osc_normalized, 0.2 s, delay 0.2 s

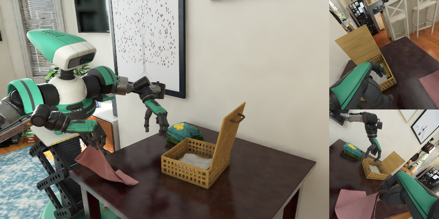R 515 -133 938, 19 31 -93, 49 79 36, 0, tips 14 39 125, 25 49 125, 7 52 126, -10 43 56, -22 41 51. L 544 127 913, 5 -23 -97, -99 -10 -3, 60, tips 15 -9 124, 24 -84 125, 6 -84 125, -10 -40 66, -21 -39 60. Camera 1264 -603 1352, -63 71 -32, 75 66 -3

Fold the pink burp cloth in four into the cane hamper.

[-0.003, 0.061, 0.096, -0.072, 0.049, -0.120, 1.00, 0.000, 0.000, 0.000, 0.000, 0.000, 0.000, 0.000, 0.000, 0.000, 0.000, 0.000, 0.000, 0.000, 0.000, 0.000, 0.000, 0.000, 0.000, 0.000, 0.000, 0.000, -0.24, 0.000, 0.000, 0.000, 0.000, 0.000, 0.000, 0.000, 0.000, 0.000, 0.000, 0.000, 0.000, 0.000, 0.000, 0.000]
